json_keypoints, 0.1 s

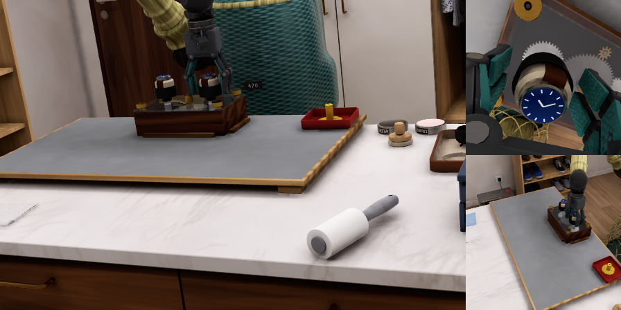R 704 19 135, 0 0 -100, 0 -100 0, 76. Camera 2530 615 540, -91 -28 -29, -25 96 -13
{"arm": {"points": [702.9, 19.4, 255.1, 703.4, 67.4, 135.1, 703.6, -28.5, 135.1]}}

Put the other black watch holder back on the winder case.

{"arm": {"points": [702.2, 19.7, 263.9, 702.9, 67.8, 143.9, 703.0, -28.2, 143.8]}}
